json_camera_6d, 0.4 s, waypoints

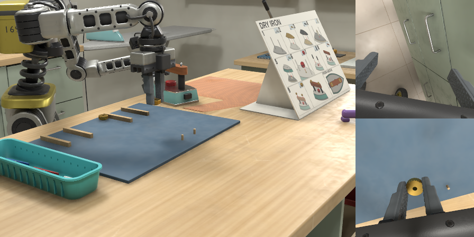R -57 -50 1235, 4 96 27, 66 -22 71, 23. L -68 -50 2065, 35 94 2, 31 -9 -94, 110. Base. Camera 1316, -2 -96 -29
{"right": {"position": [-0.057, -0.050, 1.235], "rotation": [-0.748, -0.152, 0.647, 0.663, -0.222, 0.715], "gripper": 0.023}, "left": {"position": [-0.068, -0.050, 2.065], "rotation": [0.883, -0.335, 0.327, 0.315, -0.093, -0.945], "gripper": 0.110}, "base": [0.000, 0.000, 0.000]}

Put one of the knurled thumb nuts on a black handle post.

{"right": {"position": [-0.060, -0.127, 1.373], "rotation": [-0.948, -0.057, 0.313, 0.316, -0.281, 0.906], "gripper": 0.009}, "left": {"position": [-0.068, -0.051, 2.065], "rotation": [0.883, -0.336, 0.327, 0.315, -0.093, -0.945], "gripper": 0.110}, "base": [0.000, 0.000, 0.000]}
